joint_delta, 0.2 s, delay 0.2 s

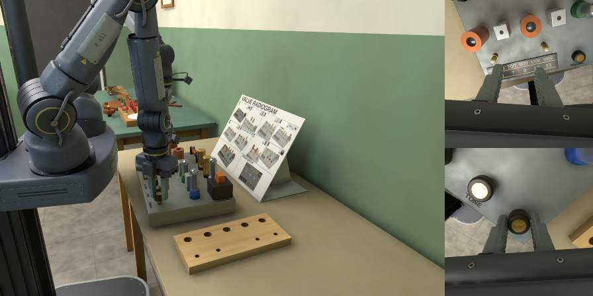R joints -21 44 -19 135 -56 8 10, 302 -164 81, 0 0 -100, 80 -60 0, 29. L joints -12 24 14 123 -33 47 39, 341 100 222, 0 0 -100, -21 -98 0, 41. Torso joints 585. Base. Camera 292 -1012 538, 21 91 -35, 97 -22 1

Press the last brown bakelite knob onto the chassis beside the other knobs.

R491514487498497486506491 B500500500
